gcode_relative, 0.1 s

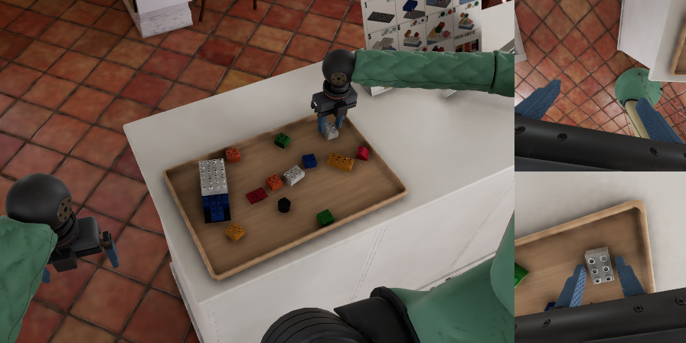R 781 -76 33, 0 0 -100, 14 -99 0, 43. L 406 559 230, 0 0 -100, 0 -100 0, 110. Base. Camera -48 360 1033, 58 -16 -80, -26 -97 1

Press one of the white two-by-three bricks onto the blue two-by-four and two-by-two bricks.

T1 G91 G1 X-0.8 Y0.1 Z-2.2
